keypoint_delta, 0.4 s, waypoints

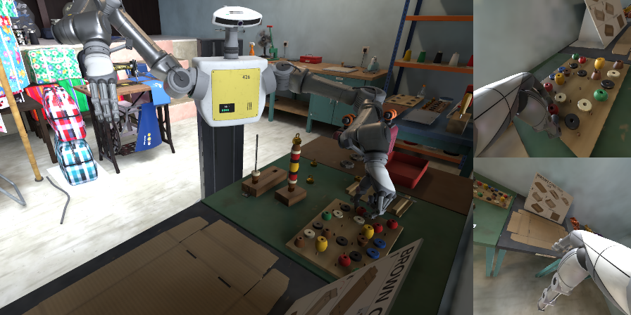R -338 226 741, 0 100 0, 34 0 -94, 104, tips 9 -10 133, 25 112 135, 7 113 135, -11 113 131. L 365 490 640, -34 93 -10, -29 0 96, 12, tips 16 -30 122, 18 -69 123, 7 -47 78, -11 -43 70. Base. Camera 1305, 1 44 90, 100 -1 0

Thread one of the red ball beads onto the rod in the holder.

R500500500 L499476499504501488497501511t501491498i501505498m500500495r500500496 B500500500
